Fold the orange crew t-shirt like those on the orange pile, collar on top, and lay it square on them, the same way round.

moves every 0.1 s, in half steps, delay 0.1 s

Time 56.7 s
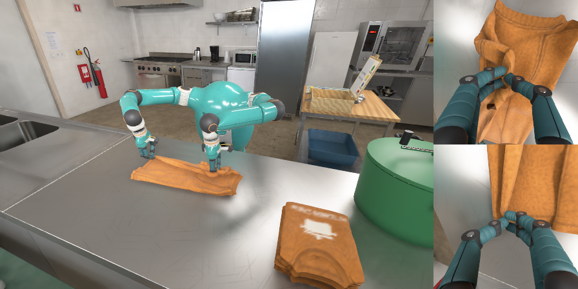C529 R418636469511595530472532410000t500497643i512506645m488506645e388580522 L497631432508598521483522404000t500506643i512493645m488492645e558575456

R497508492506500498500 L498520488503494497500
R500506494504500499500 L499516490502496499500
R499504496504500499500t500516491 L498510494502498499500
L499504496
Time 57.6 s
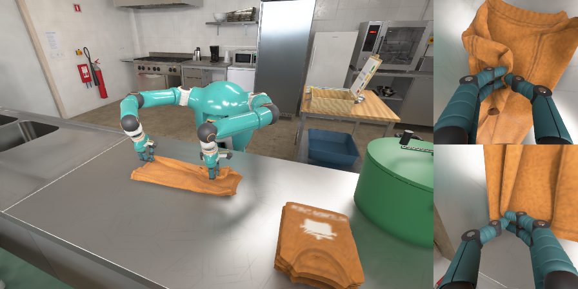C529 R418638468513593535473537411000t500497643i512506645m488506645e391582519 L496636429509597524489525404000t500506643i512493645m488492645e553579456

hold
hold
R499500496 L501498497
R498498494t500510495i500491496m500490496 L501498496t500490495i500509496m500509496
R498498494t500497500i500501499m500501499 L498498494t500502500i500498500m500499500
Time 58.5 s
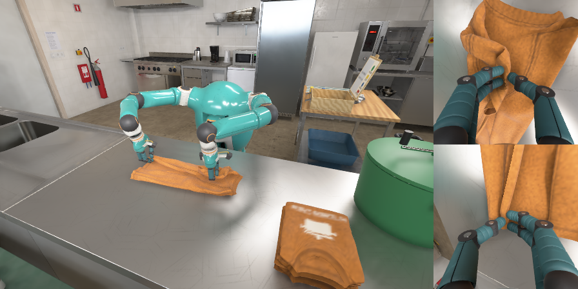C529 R417637466513593535473537411006t500488644i512511646m488511646e392582518 L495635427509597524489525404011t500514645i512487646m488486646e552579456

R498498494m500506500 L499498496t500506500
R498498494t500496500i500504500 L499498496m500495500
R499496496500498500500i500502500 L498496494
R499494496498496501500 L499494496500502500500
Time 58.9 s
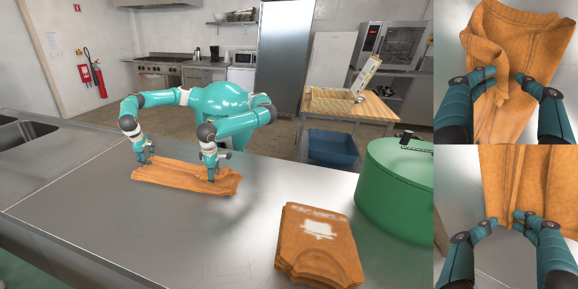C529 R417636465513593535473537411025t500478646i512521647m488520647e393582517 L495635426509597524489525404031t500525645i512477646m488476647e551579456

R499492496496494501500t500499500i500501500m500501500 L499490496498504501500t500501500i500499500m500499500
R499486496496490499500 L499486496496506501500
R499480498494488500500t500499500i500502500m500502500 L499480496497508503500t500502500i500498500m500498500
R499476498491484499500t500499500 L496474495497510503500
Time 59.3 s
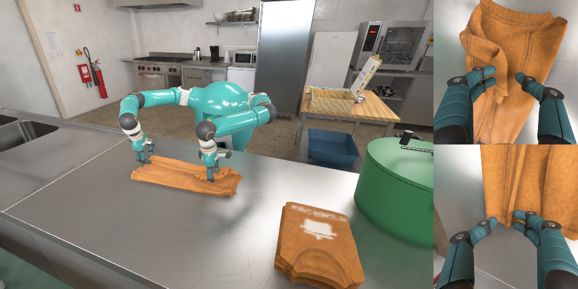C529 R416634464511593534478535409027t500477646i512522647m488521647e393581517 L495633425509597523487524404033t500526646i512475646m488476647e550577456

R499474498491480499500t500498500i500502500m500502500 L495470493495512504500t500503500i500498500m500497500
R499472498491478499500 L494468494493512505500t500502500m500498500
R500472500489478500500t500498500i500502500m500502500 L496468495492512503500t500502500i500498500m500498500
R501474502489480500500e492478513 L496466495494514502500i500498500
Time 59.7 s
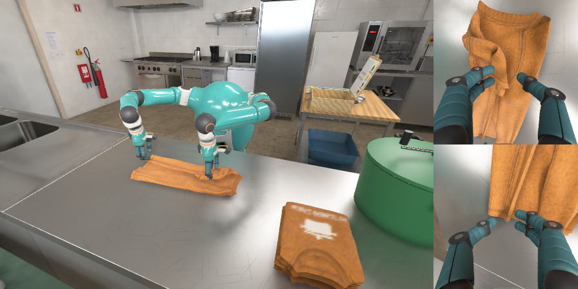C529 R416629464507596529491529405031t500475646i512524647m488523647e392578518 L494627424507598519478520405038t500528646i512473646m488473647e550574457

R501474504491480499500t500498500i500502500m500502500 L494466496495514504500t500502500i500497500m500498500
R500476506491478499500 L494466494495512504500m500498500
R501476508489478500500t500498500i500502500m500502500 L494466494495512504500t500503500i500498500m500497500
R501478510489478500500 L492466496493514505500t500502500
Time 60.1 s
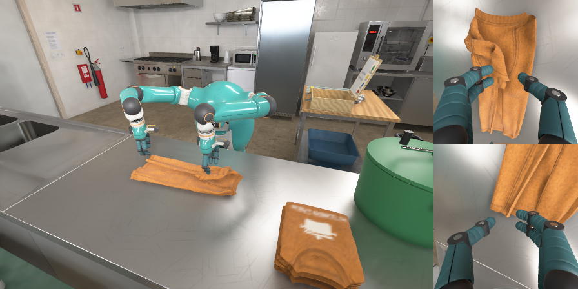C529 R416623464504598522507522403035t500473646i512525647m488525647e390574521 L493619423507599514468515406042t500530646i512471647m488471647e549570458

R502478512489480500500t500498500i500502500m500502500 L493466498493514505500t500503500i500498500m500497500
R505480513491480499500 L492464496495512504500i500498500m500498500
R503480516491478499500t500498500i500502500m500502500 L492466496495512504500t500502500i500497500m500498500
R504482518489478500500 L490466497492512503500
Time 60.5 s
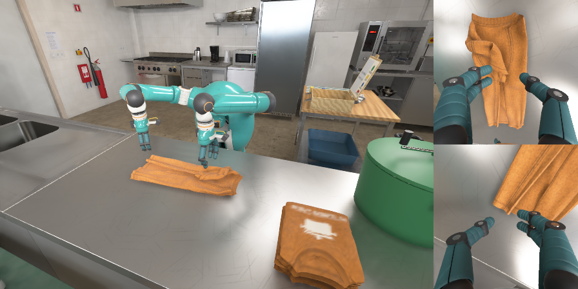C529 R417618467501599514523514404039t500471646i512527647m488527647e387572526 L491611422504600509458510410047t500533646i512469647m488468647e548567459

R504482518489480498500t500498500i500502500m500502500 L491464499492512503500t500502500i500497500m500498500
R503484520490480497500 L491464499495512504500i500498500m500498500
R504486522491480499500m500502500 L491466499495512504500t500502500i500498500m500498500
R505490520494482500500m500501500 L491472499495512504500m500498500
